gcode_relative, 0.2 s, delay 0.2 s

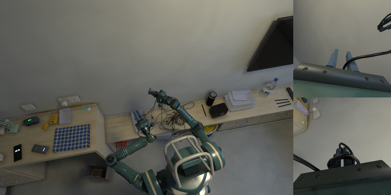R 649 -47 737, 83 56 3, 7 -15 99, 9. L 531 118 742, 94 9 34, 32 -62 -72, 26. Base. Camera -92 217 1998, 48 -15 -86, -40 -91 -7

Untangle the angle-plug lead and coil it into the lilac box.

T1 G91 G1 X-32.9 Y2.4 Z-57.7 A-10.9 B9.3 C5.8 S0.0
T2 G91 G1 X0.0 Y-2.7 Z0.9 A5.4 B0.2 C-0.8 S26.2
